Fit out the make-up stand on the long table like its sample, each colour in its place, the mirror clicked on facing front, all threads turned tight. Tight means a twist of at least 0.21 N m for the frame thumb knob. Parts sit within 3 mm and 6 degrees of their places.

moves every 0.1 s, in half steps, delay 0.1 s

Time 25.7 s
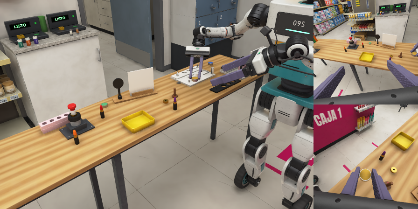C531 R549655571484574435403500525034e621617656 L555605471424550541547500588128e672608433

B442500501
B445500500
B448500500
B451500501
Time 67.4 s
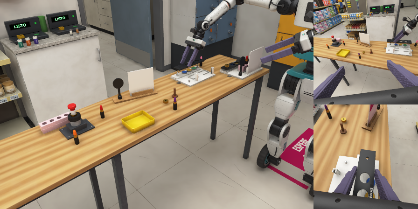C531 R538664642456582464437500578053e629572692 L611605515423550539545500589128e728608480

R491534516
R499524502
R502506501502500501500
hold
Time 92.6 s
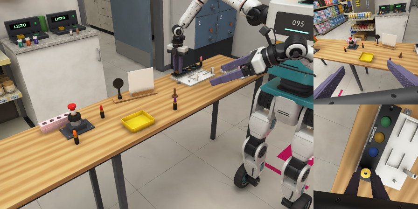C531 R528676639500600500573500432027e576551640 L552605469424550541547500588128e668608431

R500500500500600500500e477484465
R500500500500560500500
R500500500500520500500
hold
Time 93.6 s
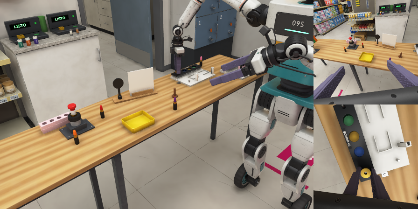C531 R528676639500600500523500403038e572547634 L552605469424550541547500588128e668608431

hold
R500500500500492500500e495498495
R500500500500454500500e497498497
R498500499500414500500
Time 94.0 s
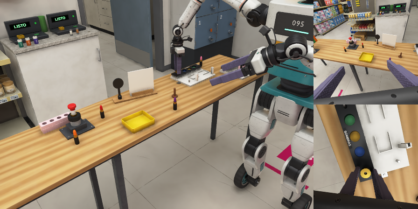C531 R528676639500600500525500403038e572547634 L552605469424550541547500588128e668608431

R500500500500396500500
R500500500500394500500
R502502501500394500500
R500500500500394500500
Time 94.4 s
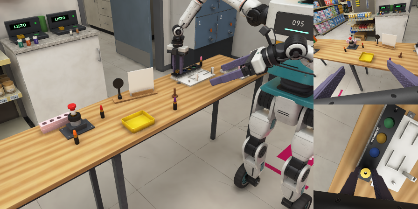C531 R528676639500600500589500454038e574549638 L552605469424550541547500588128e668608431

R500500500500394500500
R500500500500392500500
R500500500500392500500
R500500500500394500500
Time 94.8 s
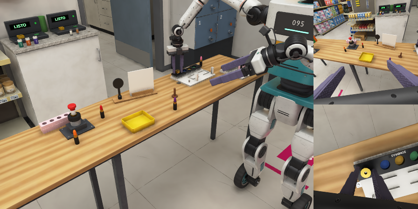C531 R528676639500600500594500534038e578552642 L552605469424550541547500588128e668608431

R500500500500394500500
R501500502500394500500
R500500500500394500500
R500500500500394500500
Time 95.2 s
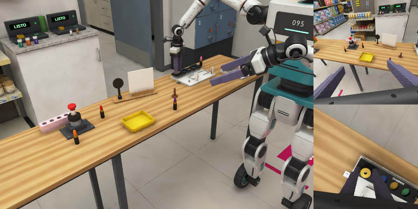C531 R528676639500600500539500592038e580554645 L552605469424550541547500588128e668608431

R500500500500394500500
R500500500500394500500e509512511
R500500500500394500500
R500500500500394500500
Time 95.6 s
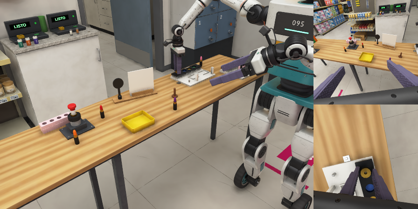C531 R528676639500600500460500591038e582557648 L552605469424550541547500588128e668608431

R500500500500392500500
R500502500500392500500
R500500500500394500500
R502500501500394500500
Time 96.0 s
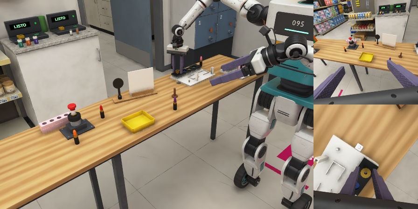C531 R528676639500600500409500542038e583558649 L552605469424550541547500588128e668608431

R500500500500394500500
R500500500501394498500
R500500500501394498500
R500500500500392500500
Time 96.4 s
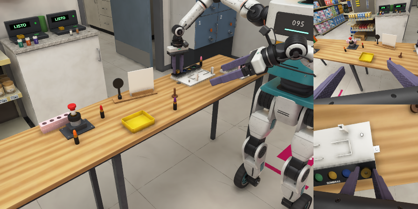C531 R528676639500600500412500453038e584559650 L552605469424550541547500588128e668608431

R500500500500392500500e508512508
R500500500500402500500
R500500500500440500500
R499500502500480500500
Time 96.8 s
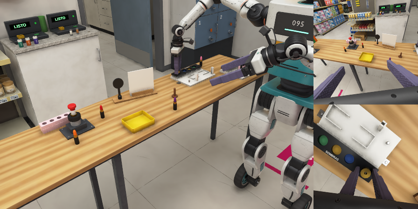C531 R528676639500600500468500405038e586561652 L552605469424550541547500588128e668608431

hold
R500500500500500500481
hold
hold
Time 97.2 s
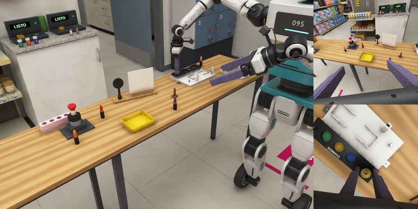C531 R528676639500600500472500404035e586562652 L552605469424550541547500588128e668608431

hold
R500500500500508500500
R500500500500546500500
R500500500500586500500
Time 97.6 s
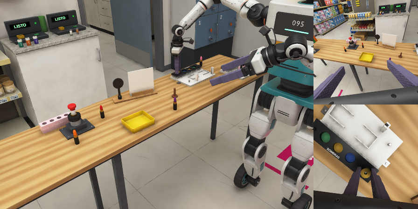C531 R528676639500600500465500406028e586561652 L552605469424550541547500588128e668608431

R500500500500604500500
R500500500500606500500
R500500500500606500500
R500500500500608500500
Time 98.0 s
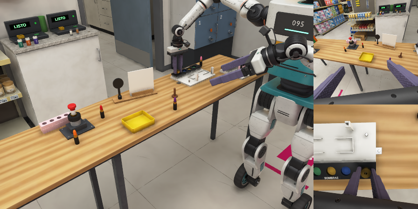C531 R528676639500600500409500459028e585560651 L552605469424550541547500588128e668608431

R502500501500608500500
R502500501500606500500
R502500501500606500500
R502500501500608500500e499496498
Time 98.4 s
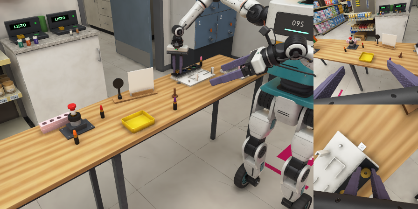C531 R528676639500600500408500539028e583558649 L552605469424550541547500588128e668608431

R502500501500608500500
R502500501500606500500
R502500501500606500500
R502500501500606500500
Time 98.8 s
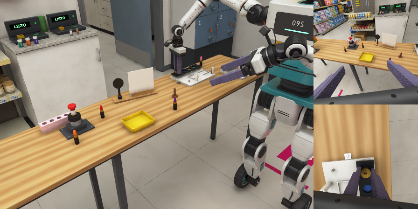C531 R528676639500600500466500594028e582557648 L552605469424550541547500588128e668608431

R502500501500608500500
R502500501500608500500
R502500501500606500500
R502500501500606500500
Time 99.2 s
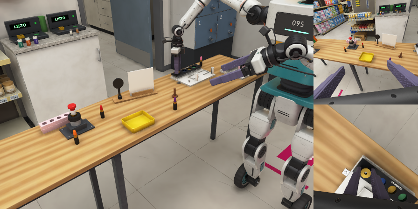C531 R528676639500600500546500589028e580555646 L552605469424550541547500588128e668608431

R502500501500606500500e494492492
R502500501500608500500
R500500500500608500500
R500500500500606500500
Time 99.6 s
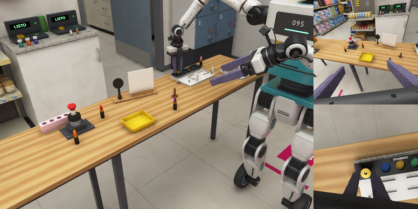C531 R528676639500600500596500527028e578553644 L552605469424550541547500588128e668608431

R500500500500606500500
R500500500500606500500
R500500500500606500500
R500500500500606500500
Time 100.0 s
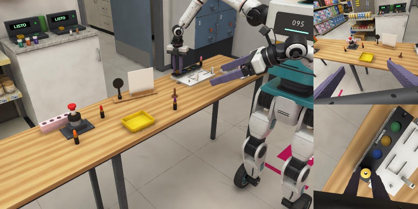C531 R528676639500600500585500448028e575550639 L552605469424550541547500588128e668608431

R500500500500608500500
R500500500500600500500
R500500500500560500500
R500500500500520500500e490496485
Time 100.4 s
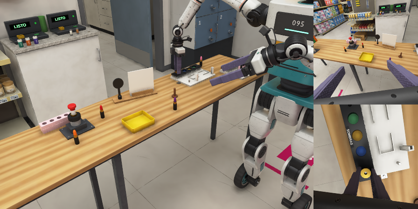C531 R528676639500600500532500405028e571547633 L552605469424550541547500588128e668608431

hold
hold
R500500500500500500510
hold
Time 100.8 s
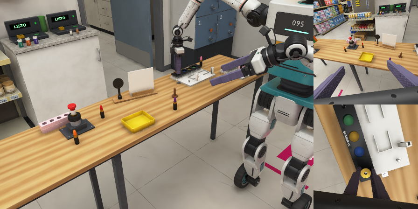C531 R528676639500600500523500403028e570547631 L552605469424550541547500588128e668608431

hold
hold
R500500500500492500500
R500500500500454500500
